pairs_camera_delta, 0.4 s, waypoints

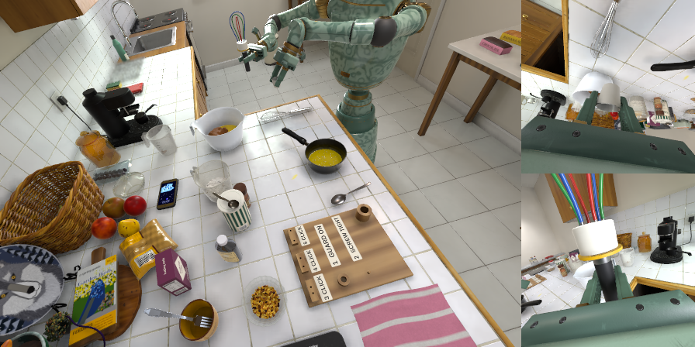R -85 -559 1164, -63 65 -42, -76 -41 51, 23. L 62 -392 1011, -43 76 49, 41 64 -65, 36. Base. Camera 736, -16 -64 -75

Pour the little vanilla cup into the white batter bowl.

R: position x=+0 y=-1 z=+0 grip=-23 | L: position x=+0 y=+0 z=+0 grip=-4 | base forward=+10 left=-84 turn_left=+13.8
